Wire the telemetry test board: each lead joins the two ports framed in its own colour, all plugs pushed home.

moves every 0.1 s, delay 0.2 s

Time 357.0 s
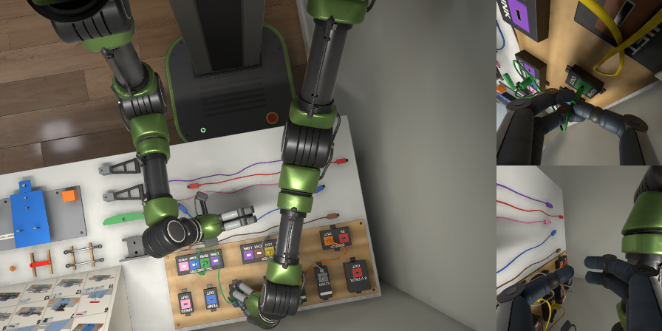C586 R499809248593526525523403511013t500484630i512515630m488515630e433800318 L488836193441581507542538418000t500502626i512487634m488503626e526770288

L499514503500505500500
L499514503
L499514503
Lt500482485m500510493
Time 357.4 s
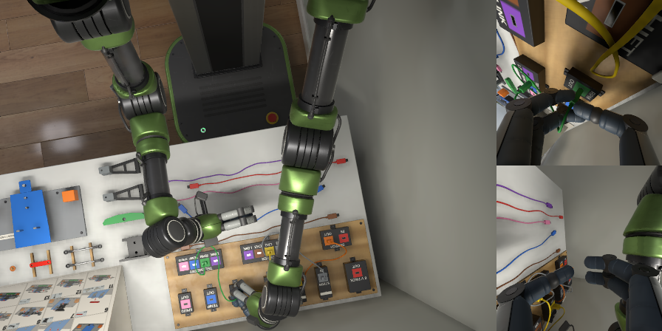C586 R499809248593526525523403511013t500484630i512515630m488515630e433800318 L488838193442581510538538416000t500501624i512486634m488503625e526768286

hold
hold
L500509505
L501509505
L502509505
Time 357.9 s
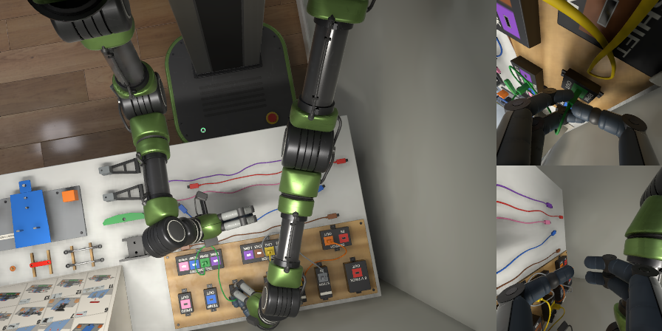C586 R499809248593526525523403511013t500484630i512515630m488515630e433800318 L488839193442581510538538416000t500499623i512485634m488504624e526766285

L503508505t500484487i500528482m500509494
L502506505500499500500t500490493i500525485m500503498
L502504504500498500500t500504502i500512492m500492503
L501503504t500514506i500503496m500483506
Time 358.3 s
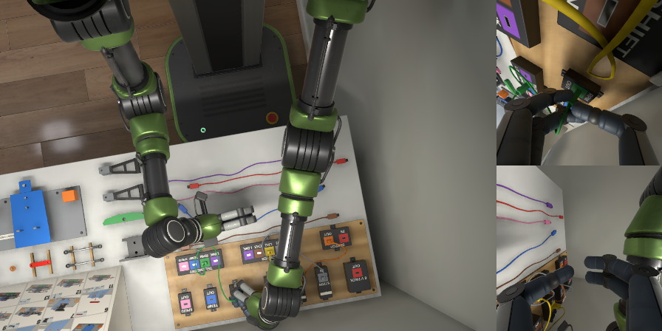C586 R499809248593525525523403511013t500484630i512515630m488515630e433800318 L488839193442581510538538416000t500500623i512485634m488504624e526766285

L501503504500498500500t500515507i500501497m500484506
Lt500513505i500500497m500485506
L501501503t500507503i500502497m500486506
L501499505i500504497m500486507
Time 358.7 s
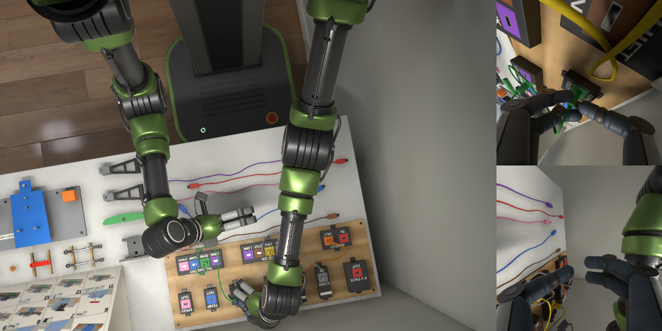C586 R499809248593525525523403511013t500484630i512515630m488515630e433800318 L488839193442581509540538417005t500511628i512483632m488496626e526768286

L501495506i500505497m500486507
L502490509m500486507
L504483511i500505497m500489505
L507470512i500501500m500501500
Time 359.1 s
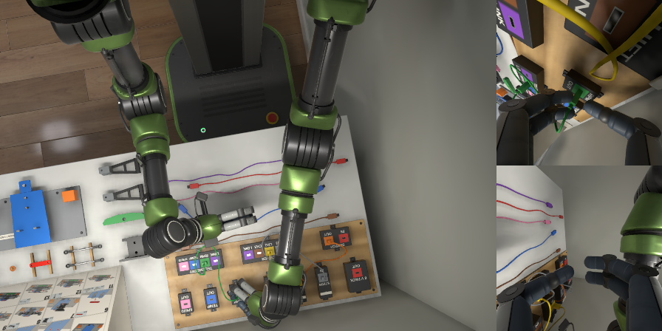C586 R499809248593525525523403511013t500484630i512515630m488515630e433800318 L488838194442581509540538417013t500515630i512485630m488484631e526770287

L510460512i500499501m500506498
L510463510i500498502m500507497
L507474508m500505498
L504486504
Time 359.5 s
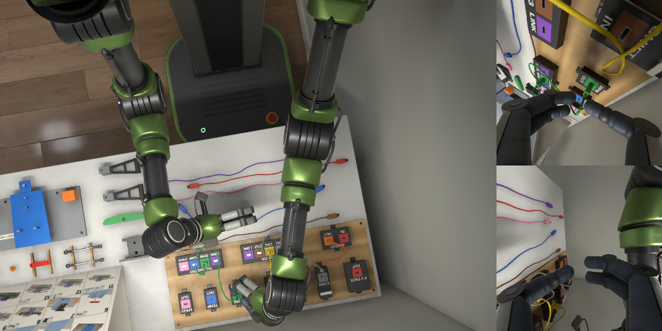C586 R499809248593525525523403511013t500484630i512515630m488515630e433800318 L491828197442581508540538417013t500515630i512487630m488483632e527775293

hold
hold
hold
hold
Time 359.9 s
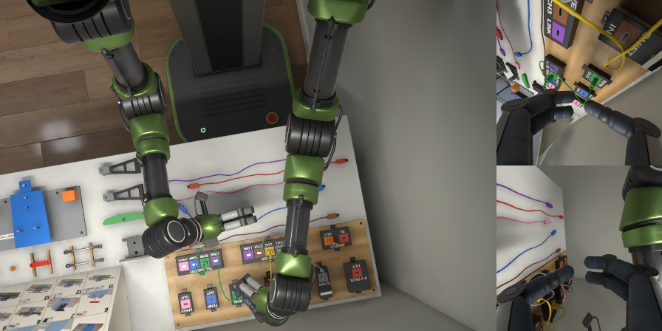C586 R499809248593525525523403511013t500484630i512515630m488515630e433800318 L492823198442581509540538417012t500515630i512486631m488486631e528777294

hold
Re500504498 Le500502498
R500499501e501509497 L500499501e500507497
R500498501e501514495 Le500512497
Re501518493 L500498501e500516496
Re502520492 Le500518496
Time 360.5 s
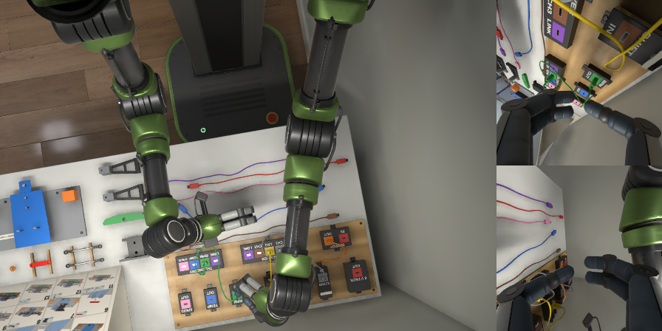C586 R499809248593526525523403511013t500484630i512515630m488515630e433801318 L492824198442581509540538417012t500515630i512486631m488486631e528778294

R501499501e502521491 Le500519495
Re502521491 Le500518495
Re502519491 L500499502e500516495
R500500501e501516493 Le500513495
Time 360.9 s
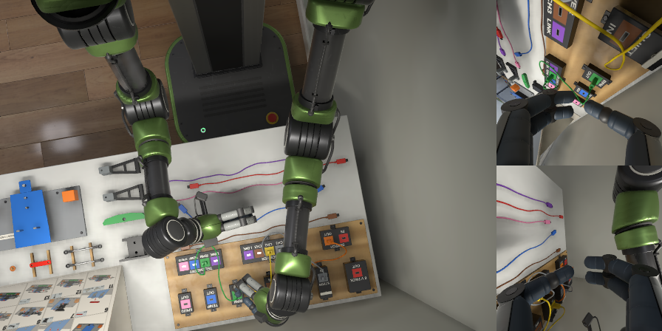C586 R499809248593526525523403511013t500484630i512515630m488515630e433808315 L492823198442581509540538417012t500515630i512486631m488486631e528784293

R500500501e501511494 L500500501
Re501507496
hold
hold
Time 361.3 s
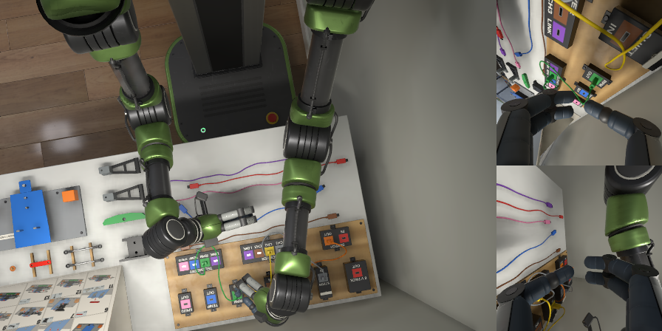C586 R499809248593526525523403511013t500484630i512515630m488515630e434813313 L492823198442581509540538417012t500515630i512486631m488486631e528789292

hold
R501508495 L507498510500501498500t500502500i500498500m500498500
R502516489 L515496520499502496500t500505500i500495500m500496500
R503525483500501499500 L526494534498504493500i500496500
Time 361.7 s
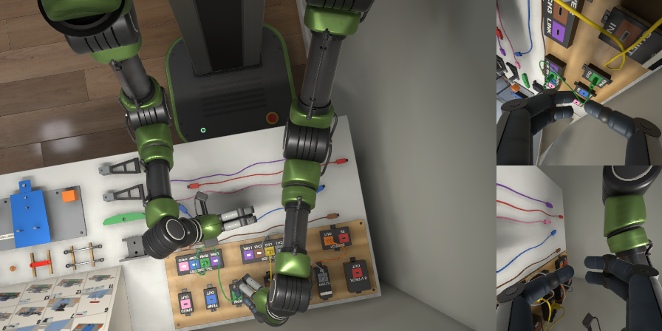C586 R499809248593526525523403511013t500484630i512515630m488515630e434814313 L492823198442581509540538417012t500515630i512486631m488486631e528790292

R504527481 L534492544497505490500t500503500m500497500
R503522485500501500500 L539490551496505488500
R502512491 L541490554496506487500
L541490555496506487500
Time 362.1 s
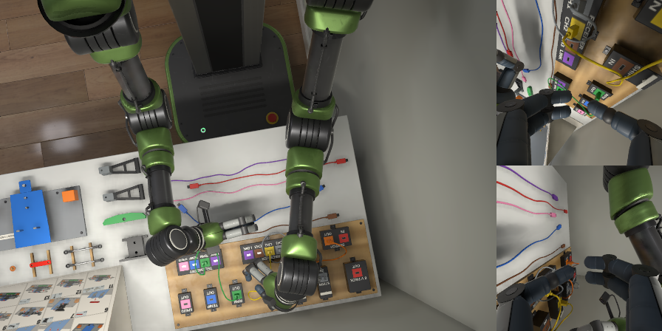C586 R500817242594524525522403511013t500484630i512515630m488515630e434814311 L500822209450586509540532414020t500520630i512482631m488482631e530796299

L541491554497506487500
L541495554497506487500
L541500553497506487500
L540508553497506487500
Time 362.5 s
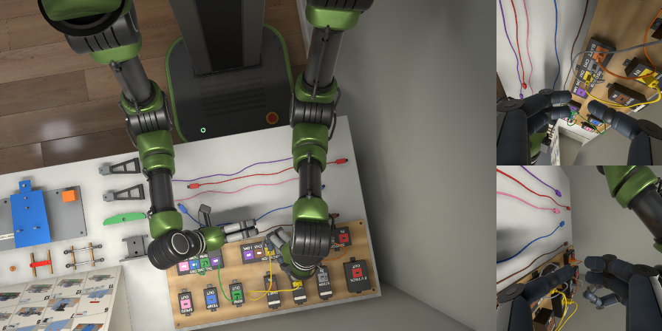C586 R500819240594525524523403511013t500484630i512515630m488515630e434813310 L514819227463593507538522410021t500520630i512482631m488482631e533806312

L539514553497506487500
L540518553497506487500
L539520552497506487500
L536524548497505488500
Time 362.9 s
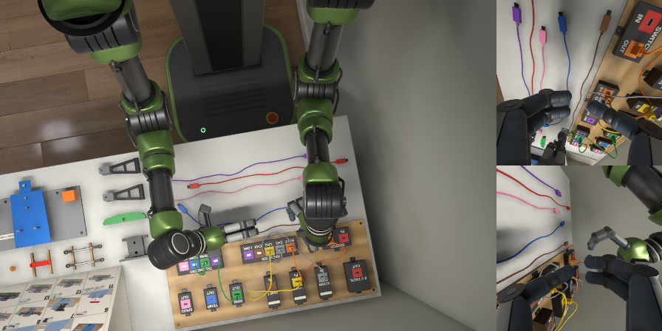C586 R500819240594525524523403511013t500484630i512515630m488515630e434813310 L528821245478597505535512407021t500520630i512482631m488482631e536813327

L531530542497505488500
L524535533497505489500
L517536525497504490500
L510526515
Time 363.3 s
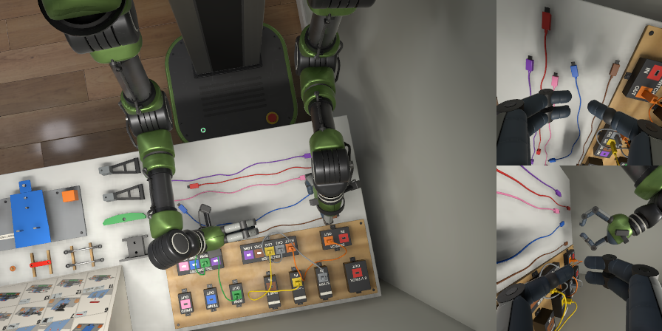C586 R500819240594525524523403511013t500484630i512515630m488515630e434813310 L540830260492600502530504405021t500520630i512482631m488482631e537817348

hold
hold
hold
hold
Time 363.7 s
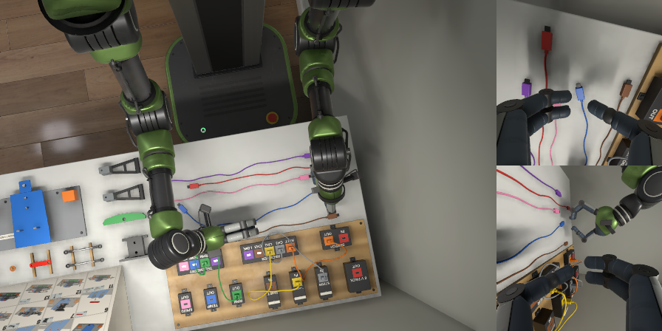C586 R500819240594525524523403511013t500484630i512515630m488515630e434813310 L544838265499600500528500404021t500520630i512482631m488482631e537818361

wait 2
L496497506501497500500t500504500i500496500m500496500
L492495511503493501500t500512500i500487500m500488500
L486491519505487502500t500520509i500480509m500480509
L482489524506483502500t500518514i500480514m500480514
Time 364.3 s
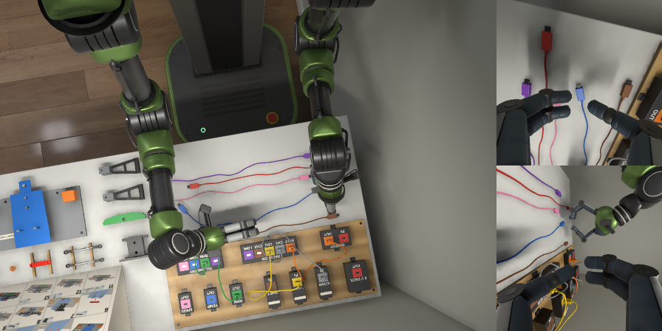C586 R500819240594525524523403511013t500484630i512515630m488515630e434813310 L544838265499600500528501404022t500520630i512481631m488481631e537818361

L481488526507482502500t500512512
L483489524506483502500t500507507i500493507m500493507
L488492517505488502500
hold
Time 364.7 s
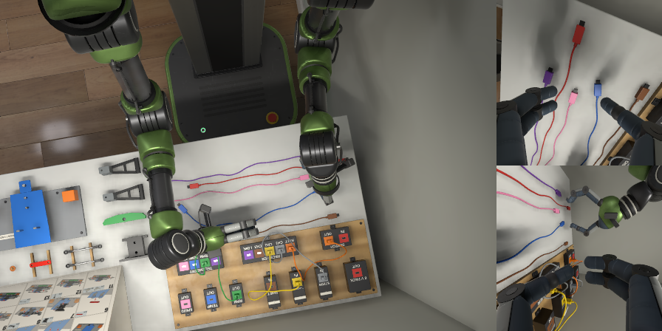C586 R500819240594525524523403511013t500484630i512515630m488515630e434813310 L539836271497600505542506409061t500539640i512461641m488461641e537818362

hold
hold
hold
L499507502
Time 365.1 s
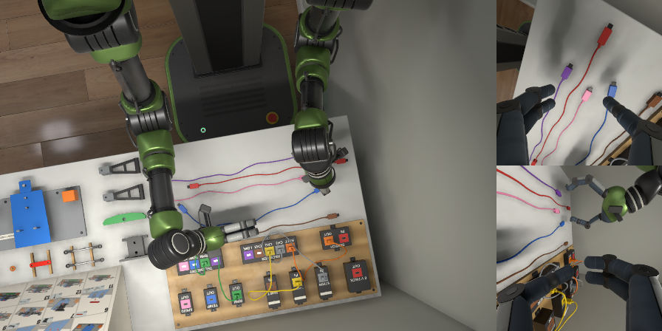C586 R500819240594525524523403511013t500484630i512515630m488515630e434813310 L535833277494599510553511416070t500544644i512457645m488457646e537818361

L498515502500499500500
L498522503
L499523502500498500500
L500518500
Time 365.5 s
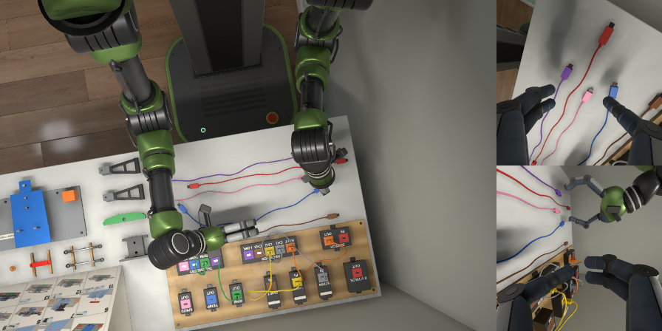C586 R500819240594525524523403511013t500484630i512515630m488515630e434813310 L535835277494599510553512416070t500544644i512457645m488457646e537818362

L502510497
L504499494499500500500
L506492492t500496495i500504494m500504494
L506489491t500488485i500512485m500512485
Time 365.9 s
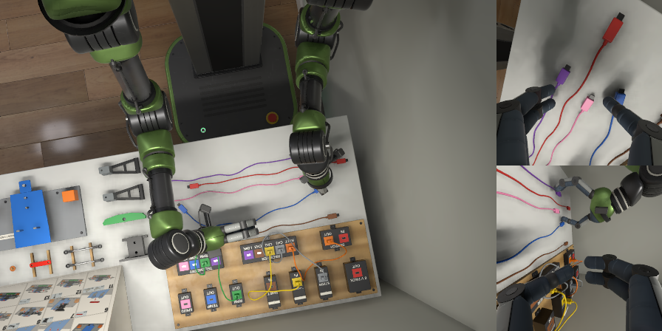C586 R500819240594525524523403511013t500484630i512515630m488515630e434813310 L535842277494599510555512417070t500544644i512457645m488457646e537818365

L507490491498500499500
L508493491497500498500t500489490i500510491m500510490
L509496489497500498500t500490497i500510497m500509497
L510498488497500498500t500490499i500511499m500510499
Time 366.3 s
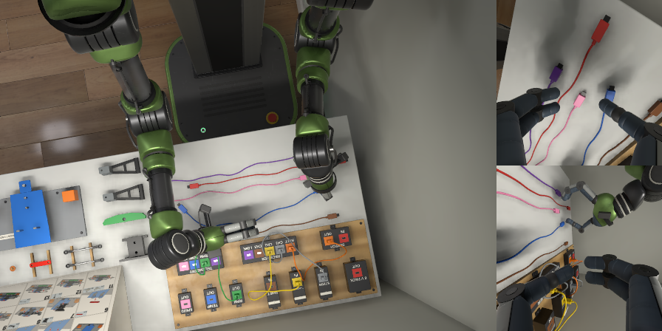C586 R500819240594525524523403511013t500484630i512515630m488515630e434813310 L537839274494599509555511417049t500534633i512468634m488468634e537818361

L510499487497500498500t500496498i500503499m500503499
L510500488496500498500t500487493i500510496m500510496
L510500488496500498500t500497500i500502500m500502500
L510500488496500497500t500489495i500509497m500509497
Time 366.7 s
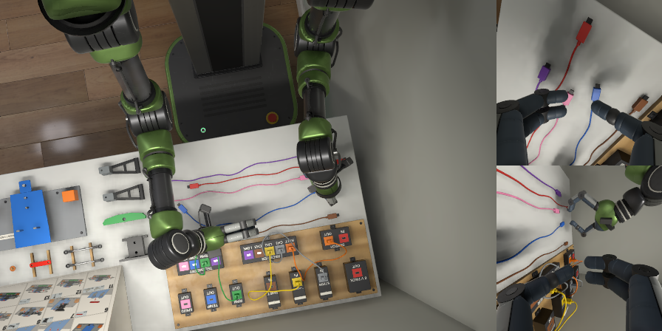C586 R500819240594525524523403511013t500484630i512515630m488515630e434813310 L540838269496600506555507417029t500524629i512478631m488477631e537818359

L509499488t500502504i500500502m500501502
L507499491497500498500t500495498i500505499m500505499
L505499494t500504504i500498502m500498502
Lt500503502
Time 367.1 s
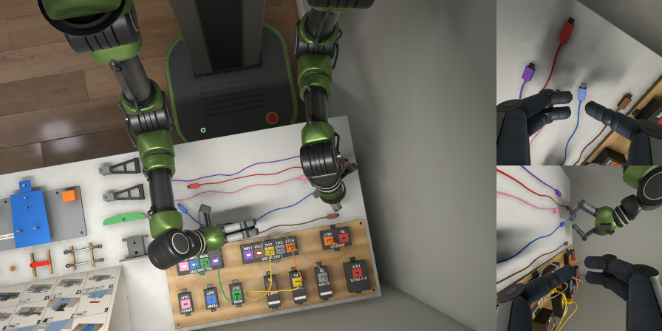C586 R500819240594525524523403511013t500484630i512515630m488515630e434813310 L544839265499600502555502416015t500515626i512484629m488483629e537818357

hold
hold
hold
L499507502500495500500
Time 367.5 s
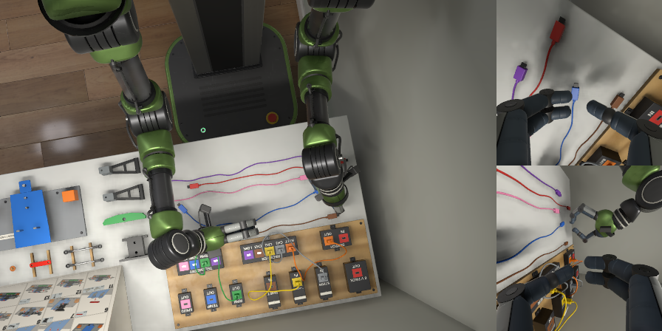C586 R500819240594525524523403511013t500484630i512515630m488515630e434813310 L545838263500600500555500416019t500518629i512483630m488482630e537818357

L497514504500490500500
L497520505500488500500
L497520505500489500500
L498519503500493500500
L499516502
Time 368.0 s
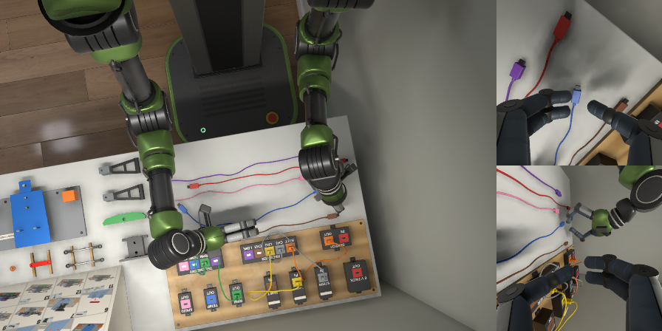C586 R500819240594525524523403511013t500484630i512515630m488515630e434813310 L544842264500600500562500421021t500519629i512482631m488482630e537818358

L500511501
hold
hold
Lt500497501i500504500m500504500
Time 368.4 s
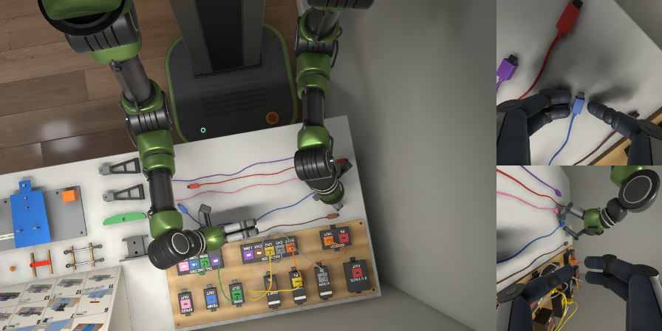C586 R500819240594525524523403511013t500484630i512515630m488515630e434813310 L544848264500600500567500425020t500519629i512482631m488482630e537818360

Li500505500m500505500
Lt500496501i500505500
Lt500497501i500505500m500505500
Lt500497501i500505500m500505500
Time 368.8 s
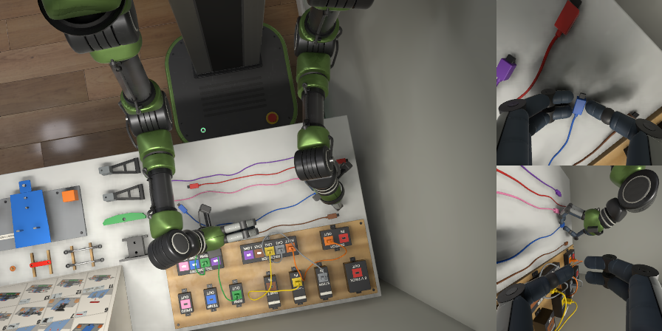C586 R500819240594525524523403511013t500484630i512515630m488515630e434813310 L544848264500600500567500425014t500516628i512485631m488485631e537818360

Lt500502501i500505500m500501500
Lt500500501i500500499
Lt500498499i500501498m500502498
Lt500495498i500502498m500503498
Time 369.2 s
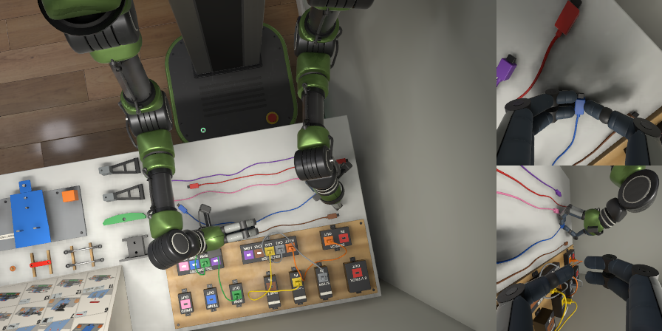C586 R500819240594525524523403511013t500484630i512515630m488515630e434813310 L544848264500600500567500425010t500515629i512489631m488487631e537818360

Lm500504498
L499502502
Li500503499
hold
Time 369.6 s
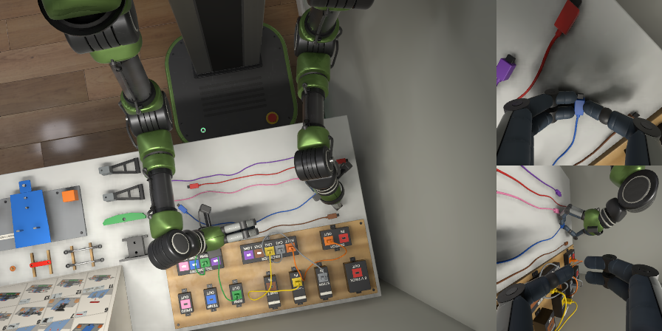C586 R500819240594525524523403511013t500484630i512515630m488515630e434813310 L544848264500600500567500425008t500513628i512488630m488488630e537818360

hold
L500500502t500494498i500505498m500505498
L499497502t500493496i500506497m500506497
L499489502500500500500
L499479501498500500500i500507497m500507497
L497470499494499501500t500493497
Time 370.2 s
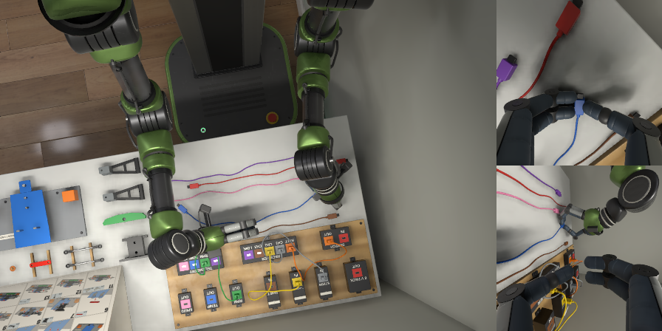C586 R500819240594525524523403511013t500484630i512515630m488515630e434813310 L544848264500600500567500425008t500513628i512488630m488488630e537818360

L494464497490499503500
L491462495485498505500
L488462494481498506500
L485465493479498507500
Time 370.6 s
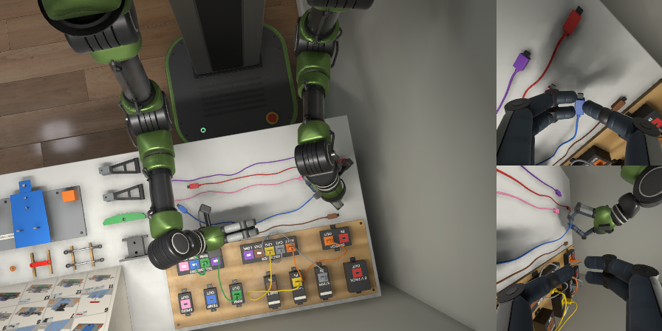C586 R500819240594525524523403511013t500484630i512515630m488515630e434813310 L543838264498600493567496426007t500513628i512488631m488488630e537818359

L482468491478498507500
L478473487478498508500
R503498502 L473479483477498508500
R513493504 L470483480477498508500
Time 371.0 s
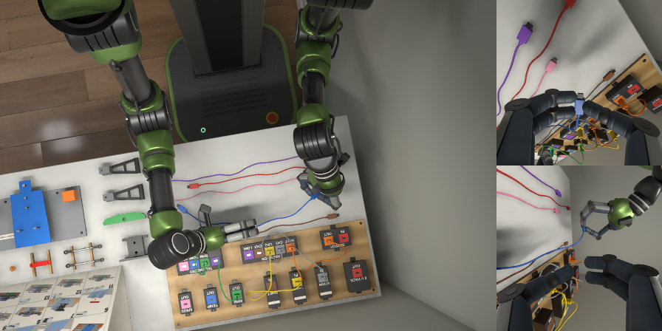C586 R500819240594525524523403511013t500484630i512515630m488515630e434813310 L538826260491595469570484430007t500513628i512488631m488488630e537818364

R524487507 L468485480477498508500
R533483510 L470487481479498507500
R535482511 L474489484481498506500
R525487508 L482492489487499504500
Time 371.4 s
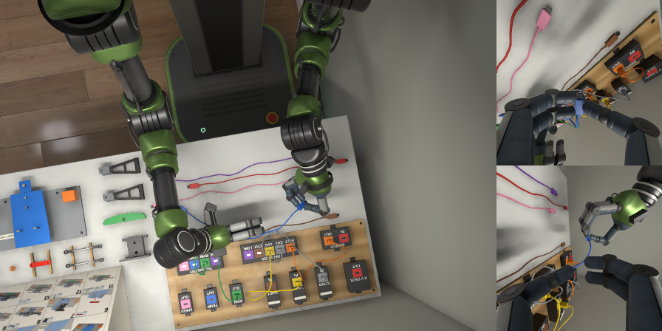C586 R505817242594525524523403511013t500484630i512515630m488515630e435813309 L527820252485582445574472438007t500513628i512488631m488488630e539817369

hold
hold
R500499501
hold
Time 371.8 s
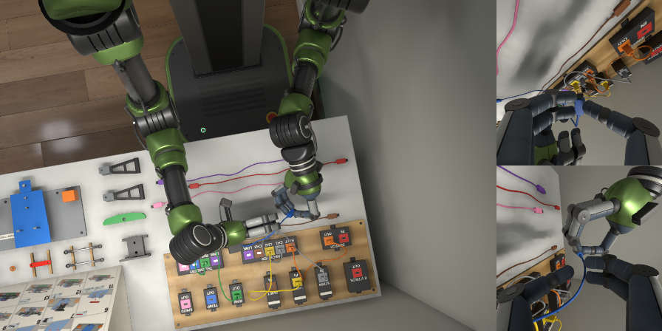C586 R513813244594525524523403511013t500484630i512515630m488515630e438812309 L522817248482573434576467443007t500513628i512488631m488488630e541817371

hold
R508501503500499500500
R515503505501499501500
R522505506501498501500
R523506507 Li500508496m500506497
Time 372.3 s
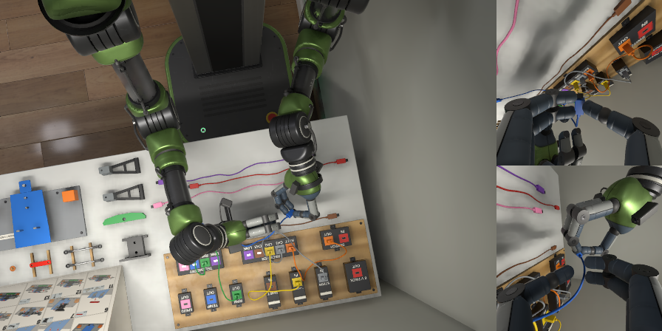C586 R513813244594525524523403511013t500484630i512515630m488515630e438812309 L522817248482573434576467443007t500513628i512488631m488488630e541817371

R521505507501499501500
R516504506
R510502504
hold
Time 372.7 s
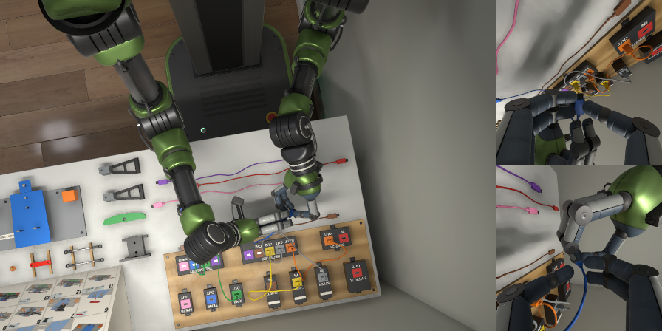C586 R521815246593526526524403510013t500484630i512515630m488515630e441812308 L522817248482573434576467443007t500513628i512489631m488488630e541817371

hold
Rt500505500i500496500m500496500
Ri500495500m500495500
Rt500505500
